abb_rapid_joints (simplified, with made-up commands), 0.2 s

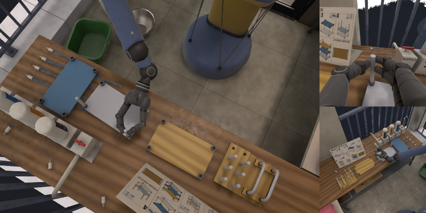R joints 100 35 -124 100 -4 -51 -150, 1043 -128 117, 95 11 -31, 11 -99 -2, 6, tips 0 -16 175, 15 12 177, -15 14 177. Torso joints 533. Base. Camera 1143 88 1112, -25 -14 -96, -48 88 0
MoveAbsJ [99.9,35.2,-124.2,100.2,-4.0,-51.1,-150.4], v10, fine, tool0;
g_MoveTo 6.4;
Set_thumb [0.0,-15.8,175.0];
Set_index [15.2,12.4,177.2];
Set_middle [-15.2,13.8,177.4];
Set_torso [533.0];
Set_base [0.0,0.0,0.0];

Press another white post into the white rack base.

MoveAbsJ [99.1,34.9,-124.9,99.5,-2.8,-50.9,-150.9], v60, fine, tool0;
g_MoveTo 0.0;
Set_thumb [0.0,12.2,160.5];
Set_index [15.2,-11.9,164.8];
Set_middle [-15.2,-11.0,165.5];
